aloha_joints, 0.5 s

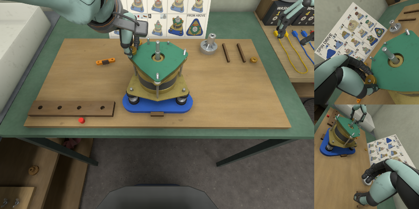R joints 55 79 -4 106 -111 107 132, 496 -302 1025, 1 0 -100, 59 81 1, 33, tips 12 17 104, 20 62 105, 5 62 105. L joints 135 61 -101 121 100 -73 103, 501 64 983, -1 0 -100, -98 20 1, 17, tips 15 -24 104, 21 -54 105, 4 -53 104. Torso joints 148. Base. Head 0 46. Camera 202 -1 1239, 49 0 -87, 0 -100 0
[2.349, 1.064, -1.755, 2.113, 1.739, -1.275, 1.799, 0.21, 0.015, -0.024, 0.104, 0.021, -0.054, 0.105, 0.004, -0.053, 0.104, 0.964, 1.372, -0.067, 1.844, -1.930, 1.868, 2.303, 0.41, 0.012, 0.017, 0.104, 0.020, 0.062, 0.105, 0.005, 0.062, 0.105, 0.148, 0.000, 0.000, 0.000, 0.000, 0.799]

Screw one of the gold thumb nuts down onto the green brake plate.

[2.119, 1.197, -1.563, 2.036, 1.890, -0.986, 0.808, 0.21, 0.015, -0.023, 0.104, 0.021, -0.055, 0.105, 0.004, -0.054, 0.104, 0.964, 1.373, -0.068, 1.842, -1.930, 1.868, 2.301, 0.41, 0.012, 0.016, 0.105, 0.020, 0.062, 0.105, 0.005, 0.062, 0.105, 0.148, 0.000, 0.000, 0.000, 0.000, 0.799]
